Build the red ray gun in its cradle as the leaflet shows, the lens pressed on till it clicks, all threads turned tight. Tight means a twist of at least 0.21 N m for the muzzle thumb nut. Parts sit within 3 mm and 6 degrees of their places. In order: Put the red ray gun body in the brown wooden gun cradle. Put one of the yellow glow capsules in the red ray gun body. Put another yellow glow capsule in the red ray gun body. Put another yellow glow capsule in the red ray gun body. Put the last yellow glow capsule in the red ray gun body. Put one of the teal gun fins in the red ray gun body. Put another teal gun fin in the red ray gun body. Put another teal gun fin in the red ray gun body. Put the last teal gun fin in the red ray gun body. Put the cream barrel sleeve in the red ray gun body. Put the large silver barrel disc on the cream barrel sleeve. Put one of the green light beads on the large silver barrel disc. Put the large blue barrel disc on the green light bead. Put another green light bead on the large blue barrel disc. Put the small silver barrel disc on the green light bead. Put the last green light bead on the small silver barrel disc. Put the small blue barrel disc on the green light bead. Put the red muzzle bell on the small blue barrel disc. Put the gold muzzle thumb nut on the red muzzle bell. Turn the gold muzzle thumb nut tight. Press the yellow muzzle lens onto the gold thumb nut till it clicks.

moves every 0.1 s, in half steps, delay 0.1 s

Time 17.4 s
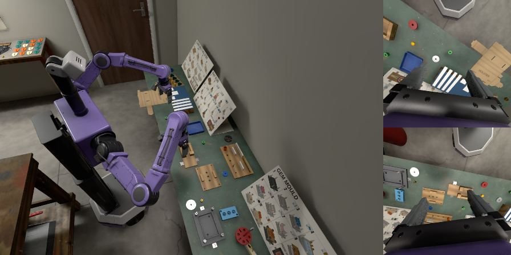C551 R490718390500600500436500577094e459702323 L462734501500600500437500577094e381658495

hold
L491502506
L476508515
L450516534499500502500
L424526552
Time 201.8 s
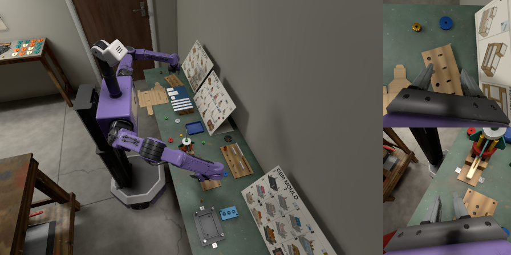C551 R511763377454582533558500581031e467670357 L467770626495590543599501511066e388706589

L470538615516472501500
L472538614517472504500
L473536612517474504500e548540496
L474534606515474503500
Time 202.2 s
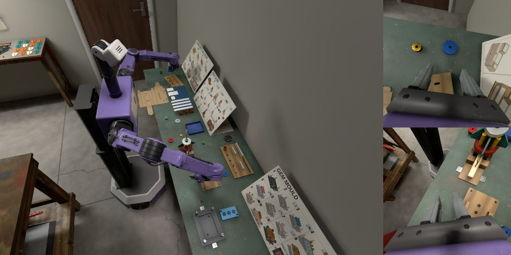C551 R511763376454583533558500581031e467670356 L461777648484585550596501529066e393710589

L477532584512480503500
L485520558508486503500
L495510528506492502500
hold
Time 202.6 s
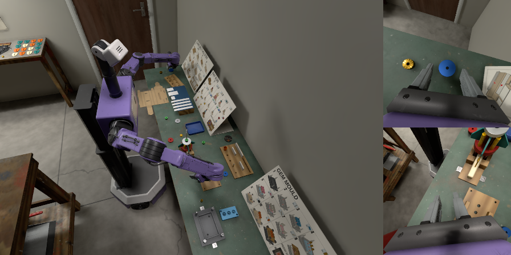C551 R511763376454583533558500581031e467670356 L458782663476581553591501540066e402717588

hold
hold
hold
hold
L500500500
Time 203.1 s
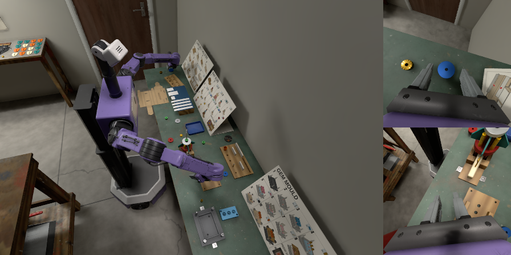C551 R511763376454582533558500581031e467670356 L458783663476581554591500541066e404717588

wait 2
L497510508
L494522513498500499500
L492530519
L492530519
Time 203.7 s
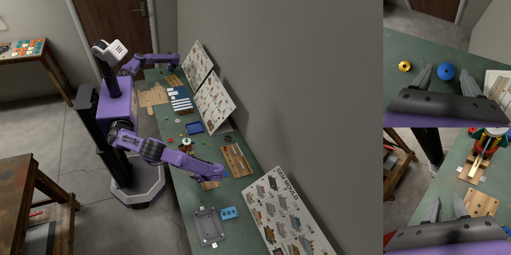C551 R511763376454582533558500581031e467670356 L457785664476581553591500541066e405718588

L493522514
L496516509
hold
L499502502
